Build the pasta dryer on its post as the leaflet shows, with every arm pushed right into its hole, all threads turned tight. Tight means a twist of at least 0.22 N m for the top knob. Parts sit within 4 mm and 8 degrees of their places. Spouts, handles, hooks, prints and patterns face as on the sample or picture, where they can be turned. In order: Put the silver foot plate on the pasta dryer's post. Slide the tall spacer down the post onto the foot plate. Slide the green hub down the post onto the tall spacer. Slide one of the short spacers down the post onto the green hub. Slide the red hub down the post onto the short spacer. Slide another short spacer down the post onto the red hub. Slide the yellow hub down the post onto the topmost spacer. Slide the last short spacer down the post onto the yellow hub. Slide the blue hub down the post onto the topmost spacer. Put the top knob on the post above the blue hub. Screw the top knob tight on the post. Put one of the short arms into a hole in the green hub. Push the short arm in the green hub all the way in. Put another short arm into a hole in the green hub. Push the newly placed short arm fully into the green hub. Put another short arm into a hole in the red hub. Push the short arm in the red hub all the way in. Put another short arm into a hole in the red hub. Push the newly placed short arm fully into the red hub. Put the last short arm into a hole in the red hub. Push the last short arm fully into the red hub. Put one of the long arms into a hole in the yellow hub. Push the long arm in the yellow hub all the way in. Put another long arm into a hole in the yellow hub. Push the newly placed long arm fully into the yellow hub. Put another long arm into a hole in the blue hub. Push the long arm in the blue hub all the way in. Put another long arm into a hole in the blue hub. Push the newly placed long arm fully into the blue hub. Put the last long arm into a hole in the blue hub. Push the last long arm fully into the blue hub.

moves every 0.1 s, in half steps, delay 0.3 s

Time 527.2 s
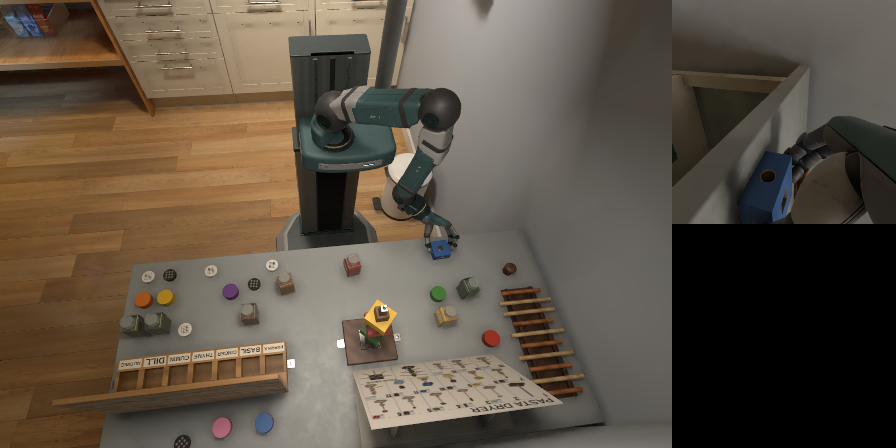C559 R598774388515567427599495515054t515511625i521580626m504580626e567649416

R503496497526516501500
R501496497522514502500
R501498497520514501500
R503498497522516500500
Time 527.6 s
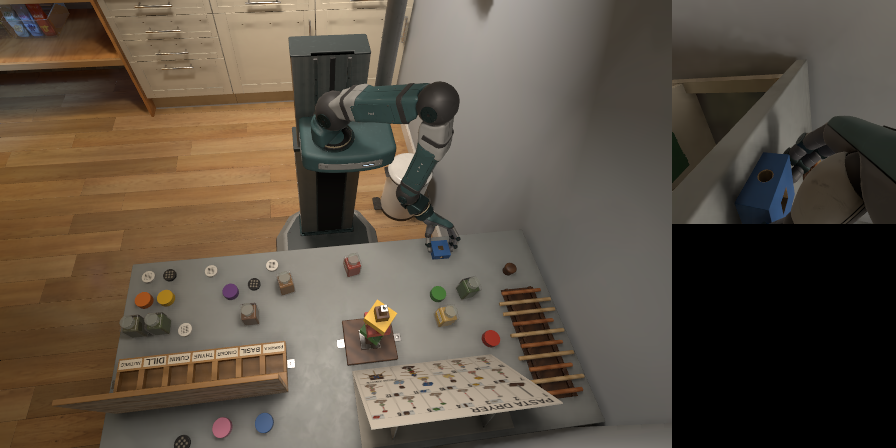C559 R598773388509576436600494507054t515511625i521579626m504580626e565645417

R503498497521516498500
R501496497519516499500
R500498496519516499500
R500498496518518497500
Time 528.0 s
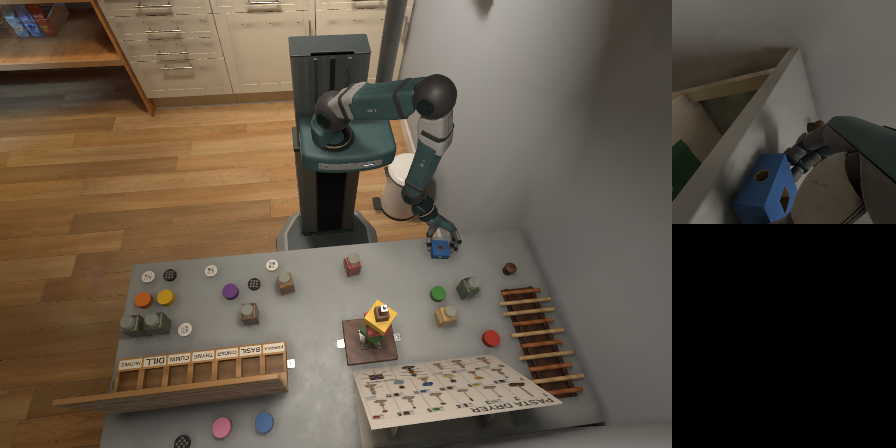C559 R599773388502585447600495496053t515511625i521579626m504580626e562641418

R500498496518518497500
R501498497518518497500
R500498496519520495500
R500500496521526494500
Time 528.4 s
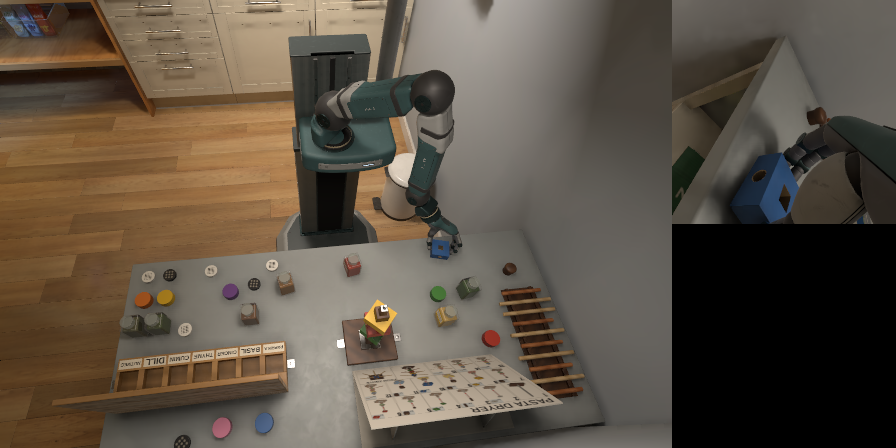C559 R599773388498591459598494483053t515511625i521579626m504580626e560638418

R500500496524528491500
R500500496524530491500
R498498494522530490500
R498498494522532490500
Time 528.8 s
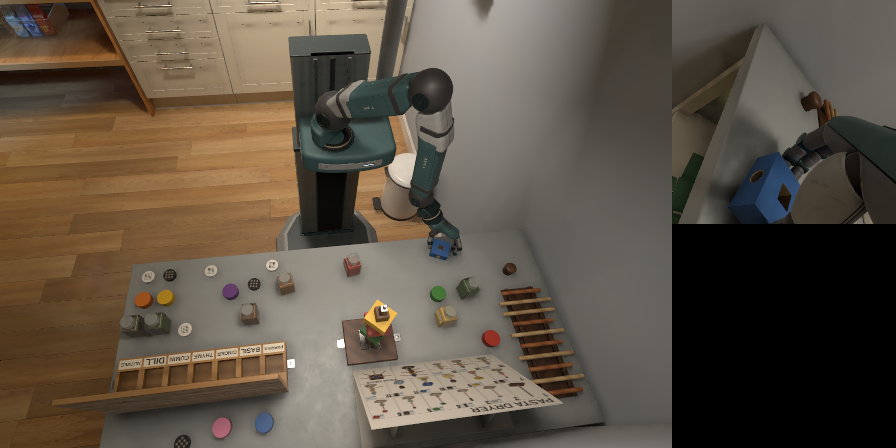C559 R599773387496596473594495467053t515511625i521579626m504580626e558637418

R498500494521530488500
R498500494518530486500
R499500496515524488500
R497500499510518492500
